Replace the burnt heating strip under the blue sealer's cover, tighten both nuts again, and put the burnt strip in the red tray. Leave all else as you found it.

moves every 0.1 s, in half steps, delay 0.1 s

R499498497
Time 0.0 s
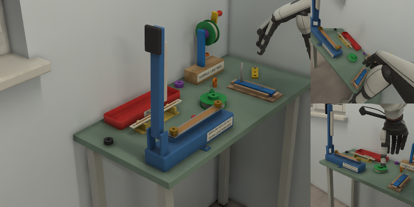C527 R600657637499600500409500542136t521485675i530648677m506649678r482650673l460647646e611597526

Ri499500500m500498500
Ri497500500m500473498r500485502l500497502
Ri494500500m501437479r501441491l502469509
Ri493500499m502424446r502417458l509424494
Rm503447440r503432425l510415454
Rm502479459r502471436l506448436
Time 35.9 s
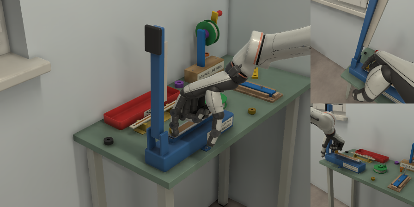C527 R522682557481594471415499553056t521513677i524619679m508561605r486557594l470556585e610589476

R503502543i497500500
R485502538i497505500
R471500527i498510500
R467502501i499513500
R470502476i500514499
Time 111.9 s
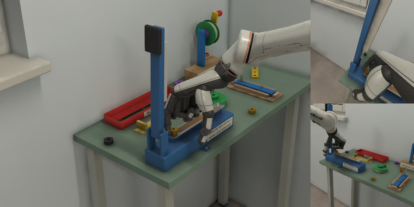C527 R514682560482594471415501553056t521514677i522620679m509562606r486557594l469556584e607589483

R477500544i500498500
hold
hold
Ri500499500
Rt500503500i500497500
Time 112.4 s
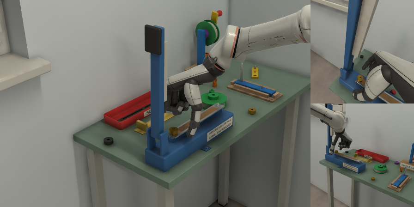C527 R508683569482594470415501553056t521514677i522620678m509562606r486557594l469556584e601589492

R500500500500490500500t500505500i500495500
R499500502500480500500i500495500
R499502502500476500500t500504500i500495500
R499500502500474500500t500504500i500495500
R497498501499476502500t500504500i500495500
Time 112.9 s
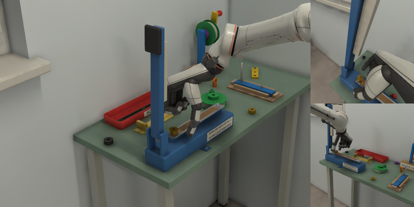C527 R508683569487594469408500540047t522519677i522613678m509562606r486557594l469556584e598589498

R497498501499476502500t500504500i500495500
R500500500500476500500t500504500i500495500
R500500500500476500500t500504500i500495500
R497500501498476499500t500504500i500495500
R497500501498476499500t500505500i500495500
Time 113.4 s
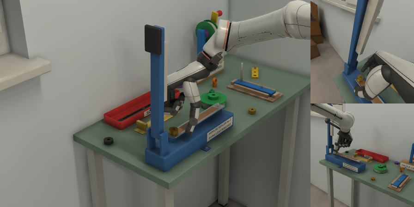C527 R508683569494594467402500517037t522525677i522606678m509562606r486557594l469556584e593591506

R498498499500476500500t500505500i500495500
R498498499499476502500t500505500i500495500
R498498499497476501500t499505500i499495500
R498500499498478499500t500505500i499495500
R500500500500486500500t500504500i499494500
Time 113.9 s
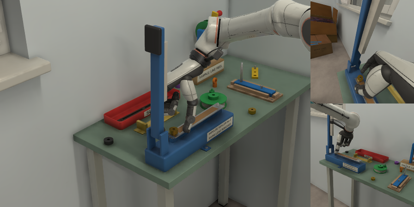C527 R508683569501594466400499496027t521532677i522599678m509562605r486557594l469556584e590593512

Rt500505500i500494500
R501498498t500505500i500494500
Rt500505500i500493500
Rt500505500i500493500
Rt500500499i501493500
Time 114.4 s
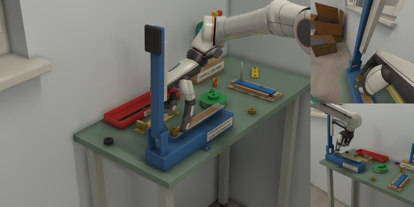C527 R508683569503594466400499490016t522539677i522590679m509562605r486557594l469556584e588594515

Rt500503499i501496499
Rt500510498i501490497m500500497r500500498l501500498
Rt501519496i503482494m500499495r500500496l501501496
R503498499500502500500t501525493i504476491m500500495r500500496
R504498500500514500500t499522493m500500495r500500496l501501496
